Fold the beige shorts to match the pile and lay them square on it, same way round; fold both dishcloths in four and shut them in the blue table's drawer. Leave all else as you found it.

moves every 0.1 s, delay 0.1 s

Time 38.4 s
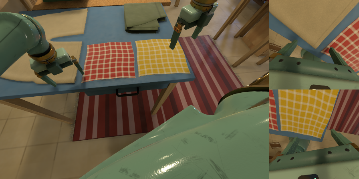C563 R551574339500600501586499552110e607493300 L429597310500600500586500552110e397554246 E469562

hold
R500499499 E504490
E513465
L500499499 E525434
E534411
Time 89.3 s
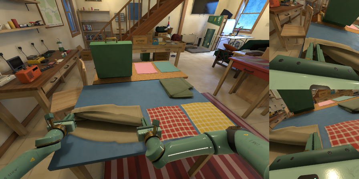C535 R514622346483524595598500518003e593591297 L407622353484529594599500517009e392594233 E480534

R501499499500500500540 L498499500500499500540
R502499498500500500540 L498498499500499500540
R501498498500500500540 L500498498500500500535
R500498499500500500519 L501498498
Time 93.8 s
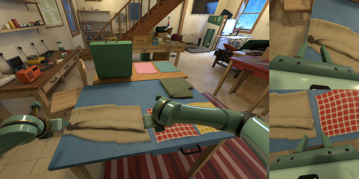C535 R521613328493590543598500517045e595579304 L414612329489576564598500517045e381576234 E480534

R487508500495500499500 L527509499491500498500
R487508500495500500500 L527509499490500499500
R487509500495499500500 L527510499489500499500
R488510500495499499500 L527510500489500498500e517497524
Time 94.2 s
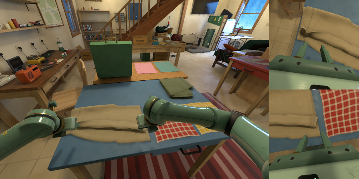C535 R515617328494593536599500517045e588582306 L426616329491585552598500517045e388577244 E480534

R488510500494500499500 L525511501488499498500
R487511500493500499500 L524513501487500497500
R487512501493500499500 L523514501486500497500
R487514501493500499500 L522515501487500498500
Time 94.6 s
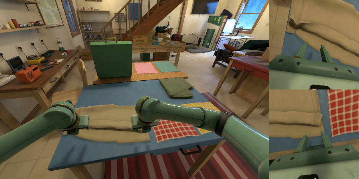C535 R509622329496596526598500518045e581584308 L437622330494593535598500518045e397576255 E480534

R487517501493500499500 L521516502490500498500
R488519500493500499500 L520518503490500498500
R488520500493500499500 L518520502489500498500
R492521501494500499500 L513521501491500498500
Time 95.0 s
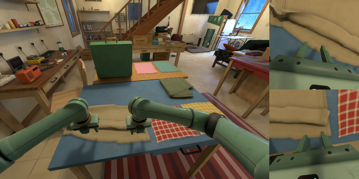C535 R504630329498599515598500518045e574587308 L446630331497598518598500518045e407577262 E480534

R496521500495500500500 L507521500493500499500
R498518499 L503518500496500500500
R500514499 L501514500
R500507500 L500507500
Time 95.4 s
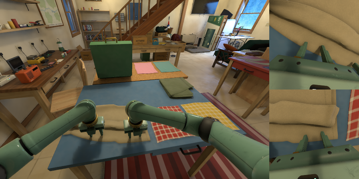C535 R502639329498600509598500518045e572591306 L449639331498600509598500518045e413580264 E480534

R500502500500500500500 L499502499
hold
hold
R498501499 L497502499
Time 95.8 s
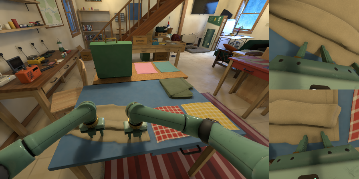C535 R502640330498600509598500518044e572591306 L448640331498600509598500518045e413580264 E480534

R495501499 L494502499
R492501498 L491502498
R490501498 L489502498
R489501498 L488502497
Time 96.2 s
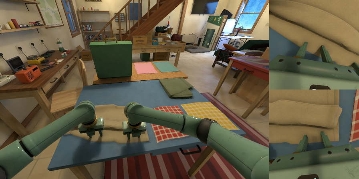C535 R499640329498600509598500518045e569591306 L446639331498600509598500518045e411580263 E480534

R489501498 L488502497
R489501498 L488502498
R489500498 L488502498
R489501498 L488502497
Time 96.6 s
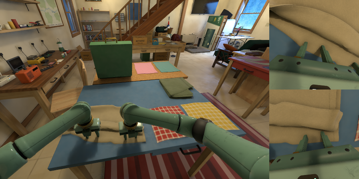C535 R495640329498600509598500518044e565591307 L442639330498600509598500518045e408580261 E480534

R490501498 L488502497
R491500497 L490502498
R494501498 L492502498
R497501499
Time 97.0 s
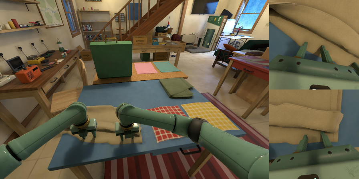C535 R491640328498600509598500518044e562591307 L438639330498600509598500518045e406580260 E480534

hold
hold
hold
R499495500 L498496499
R499489500 L498490499
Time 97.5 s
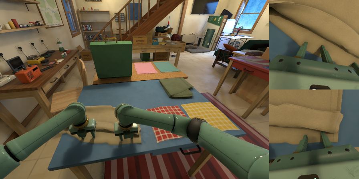C535 R491640328498600509598500518044e562591307 L437639329498600509598500518045e405580260 E480534

R500481500 L499482500500500500500
R500475499500499500500 L500476499
R498474500498497499500e495487508 L500474500498497499500
R495475501496494499500 L499475502496494499500
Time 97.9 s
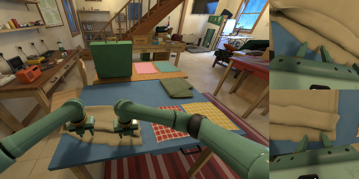C535 R490631328498600509598500519045e561586310 L437631329498600509598500518045e403575261 E480534

R490477502496493499500 L498476504495493499500
R488479502496493498500 L497478504495493499500
R489483501496494499500 L497483504496494499500
R491488501497496499500 L498489503498496499500
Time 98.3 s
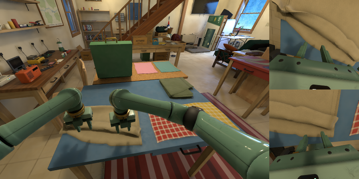C535 R486621328500600502596500529045e555579314 L436621331500600502596500529045e405569265 E480534

R496493501 L500494501499498500500
hold
hold
R500500499
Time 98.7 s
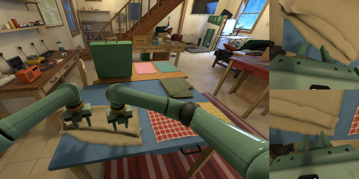C535 R484619329500600500595500531045e554578314 L436619331500600500595500531045e406567265 E480534

hold
hold
hold
B503502498
B506504496
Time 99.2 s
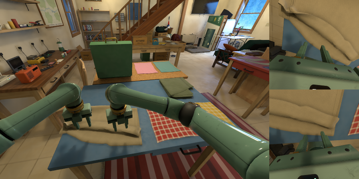C535 R484619329500600500595500531045e553578315 L436619331500600500595500531045e405567266 E480534

B509506495
L499500500 B512507493
B515509491
B517510491
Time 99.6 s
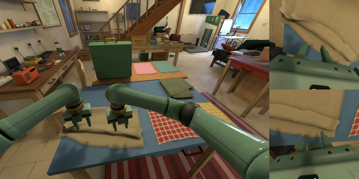C535 R484619329500600500595500531045e553578314 L435619331500600500595500531045e405567265 E480534

B518511490
B520512488
B521513488
B521513488
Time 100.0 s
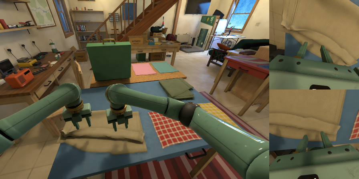C535 R484619329500600500595500531045e554578314 L435619331500600500595500531045e405567265 E480534

B521513488
B520512488
B519512489
B518511490
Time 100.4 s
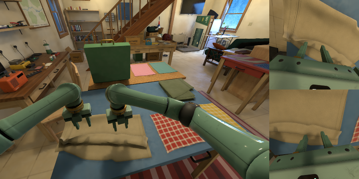C535 R484619329500600500595500531045e553578314 L435619331500600500595500531045e405567265 E480534

B516509491
B513508493
B510507494
B507505495
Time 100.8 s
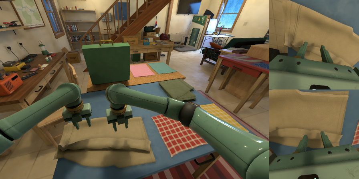C535 R484619329500600500595500531045e554578314 L436619331500600500595500531045e406567265 E480534

B505502497
hold
hold
R500499499
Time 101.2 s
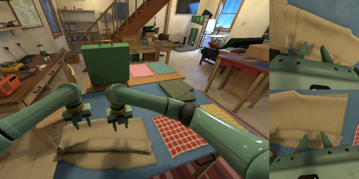C535 R484619329500600500595500531045e553578314 L436619331500600500595500531045e405567265 E480534

hold
hold
hold
hold
R502502500500503500540 L501502498500501500540
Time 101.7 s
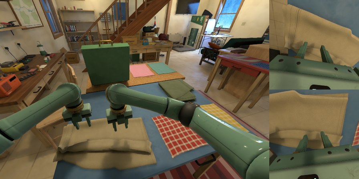C535 R484619329500600500595500531045e554578314 L436619331500600500595500531045e406567265 E480534

R505506500500506500540 L502506497500501500540
R507510501500509500540 L503510497500502500536
R508513501500512500500 L504513496500503500500
R508514501500513500500 L504514496500503500500
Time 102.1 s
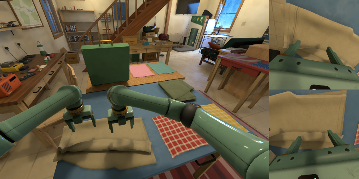C535 R486623329500600500598500520090e556580314 L436623330500600500596500529090e406570264 E480534

R507513501500512500500 L504513496500502500500
R506513500500511500500 L504513497500502500500
R505514500500510500500 L503513497500502500500
R504517499500506501500 L502517497
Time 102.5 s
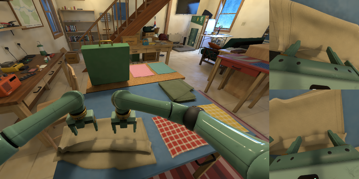C535 R489629330500600500600500502090e559583312 L438629329500600500597500525090e407574264 E480534

R504520499 L502519497
R503517499e502513492 L502516498
R501512498 L501511498
R500506498 L500505499
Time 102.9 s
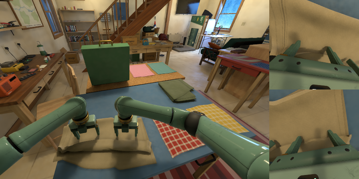C535 R491637329500600500600500499090e560588309 L439636328500600500597500525090e408577263 E480534

hold
R501500500
hold
hold
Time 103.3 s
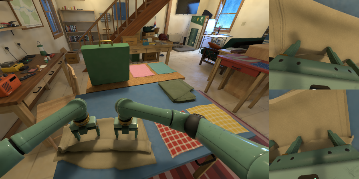C535 R491638329500600500600500499090e560588309 L439637328500600500597500525090e408578263 E480534

L500500499500501500500
R501499498 L501500498
R502500495 L501499495
R503500491 L502499491
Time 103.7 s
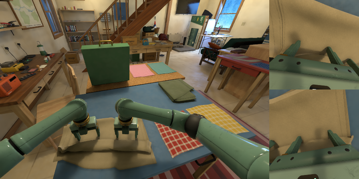C535 R491638328500600500600500499090e561588309 L439637327500600500597500524090e408578262 E480534

R503500487 L504500487
R504500486 L505500486
R505499486 L504500485
R505499485 L505500485
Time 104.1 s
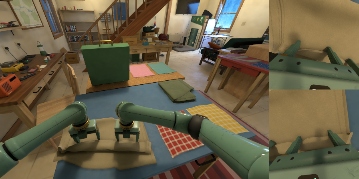C535 R493638323500600500600500499090e564589308 L441638322500600500597500524090e404579259 E480534

R504500484 L505500485
R504500485 L505499485
R505500485 L504499485
R505500485500498499500 L504500485
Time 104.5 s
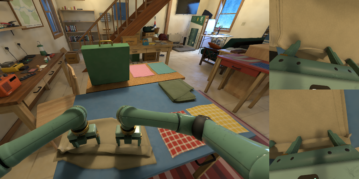C535 R495638316499600500600501499090e567589308 L443637315500600500597500524090e401579256 E480534

R504499485500497499500 L504500485
R504499486500497500500e504504497 L504499485
R505499486499497500500 L505499486
R505499485499498500500 L505499486
